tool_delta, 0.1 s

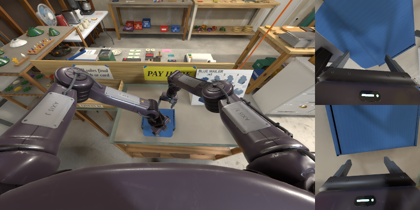R 61 682 465, -26 96 -10, -97 -26 4, 100. L 40 675 276, 24 96 15, 65 -28 71, 110. Base. Head 0 55. Camera 775, 0 82 57, 100 0 0

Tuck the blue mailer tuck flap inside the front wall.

R507503521500499500500 L504499501499500501501 B500500500
